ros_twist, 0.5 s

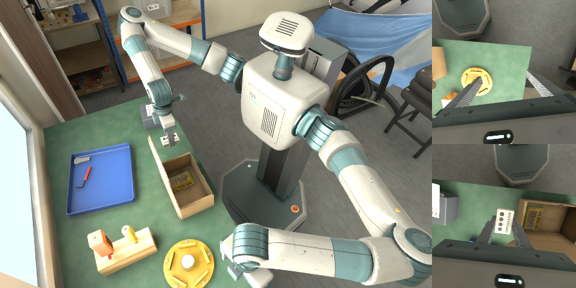R 430 -216 937, 0 -1 -100, 26 97 -1, 44. L 565 370 1000, 0 0 -100, 0 100 0, 128. Base. Camera 728 472 1815, -38 -49 -78, -78 63 -1

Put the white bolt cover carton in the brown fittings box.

right_twist: {linear: {x: 0.089, y: 0.171, z: -0.092}, angular: {x: 0.00, y: 0.01, z: 0.02}}
right_gripper: {position: 0.041}
left_twist: {linear: {x: 0.000, y: 0.002, z: -0.001}, angular: {x: 0.00, y: 0.00, z: 0.00}}
left_gripper: {position: 0.128}
cmd_vel: {linear: {x: 0.000, y: 0.000}, angular: {z: 0.000}}
